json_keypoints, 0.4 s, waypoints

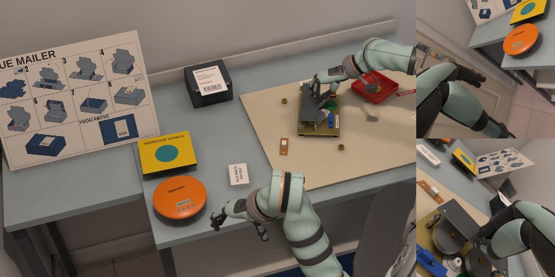R 384 -449 82, 25 7 -97, 93 28 25, 0, tips 13 35 103, 18 44 105, 3 44 105. L 392 102 194, 0 0 -100, -100 0 0, 81, tips 13 10 103, 18 -89 104, 3 -89 105. Base. Camera 83 775 1222, 33 -62 -71, -92 -40 -8
{"right": {"points": [354.4, -456.7, 198.5, 374.6, -451.6, 79.9, 393.1, -446.1, 84.9], "thumb": [13.1, 34.8, 103.3], "index": [17.5, 43.8, 105.4], "middle": [2.5, 43.8, 105.1]}, "left": {"points": [391.7, 102.2, 313.6, 341.2, 102.4, 193.7, 441.8, 102.4, 193.5], "thumb": [12.8, 10.3, 103.3], "index": [17.8, -89.0, 104.3], "middle": [3.4, -89.5, 105.3]}, "base": [0.0, 0.0, 0.000]}

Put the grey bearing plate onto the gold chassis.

{"right": {"points": [346.6, -459.6, 190.3, 374.3, -452.0, 73.3, 392.2, -445.8, 79.7], "thumb": [16.7, 64.4, 85.3], "index": [15.5, 19.1, 91.1], "middle": [4.5, 31.1, 97.4]}, "left": {"points": [391.4, 102.3, 313.6, 341.0, 102.4, 193.7, 441.6, 102.4, 193.6]}, "base": [0.0, -0.1, 0.000]}
